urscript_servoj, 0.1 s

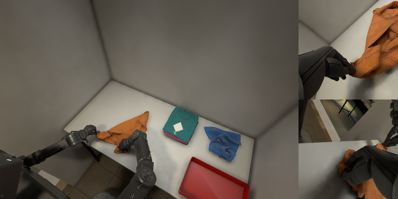R joints 53 9 -78 48 100 -69 -96, 475 11 13, -1 3 -100, -52 85 3, 10, tips 14 34 101, 18 54 104, 4 58 104, -10 59 101, -23 60 92. L joints -5 36 -22 118 -3 -62 49, 456 243 73, 17 3 -98, -97 -16 -17, 0, tips 11 -43 103, 20 -36 103, 3 -46 107, -10 -38 102, -23 -40 92. Torso joints 821. Base. Camera 202 -333 1069, 54 31 -78, 48 -88 -1
servoj([0.9223, 0.1538, -1.3556, 0.8442, 1.7368, -1.1985, -1.6694]) # right
rq_move(224) # right
set_thumb([0.014, 0.034, 0.101]) # right
set_index([0.018, 0.054, 0.104]) # right
set_middle([0.004, 0.058, 0.104]) # right
set_ring([-0.010, 0.059, 0.101]) # right
set_little([-0.023, 0.060, 0.092]) # right
servoj([-0.0877, 0.6250, -0.3881, 2.0508, -0.0593, -1.0854, 0.8627]) # left
rq_move(255) # left
set_thumb([0.011, -0.043, 0.103]) # left
set_index([0.020, -0.036, 0.103]) # left
set_middle([0.003, -0.046, 0.107]) # left
set_ring([-0.010, -0.038, 0.102]) # left
set_little([-0.023, -0.040, 0.092]) # left
set_torso([0.821])
set_base([0.000, 0.000, 0.0000])

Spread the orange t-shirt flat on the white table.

servoj([0.9208, 0.1476, -1.3583, 0.8370, 1.7329, -1.1968, -1.6652]) # right
rq_move(255) # right
set_thumb([0.014, 0.042, 0.098]) # right
set_index([0.017, 0.047, 0.102]) # right
set_middle([0.004, 0.052, 0.103]) # right
set_ring([-0.010, 0.053, 0.102]) # right
set_little([-0.023, 0.055, 0.092]) # right
servoj([-0.0864, 0.6249, -0.3884, 2.0503, -0.0585, -1.0863, 0.8620]) # left
set_thumb([0.015, -0.061, 0.094]) # left
set_index([0.017, -0.030, 0.100]) # left
set_middle([0.004, -0.036, 0.102]) # left
set_ring([-0.010, -0.039, 0.102]) # left
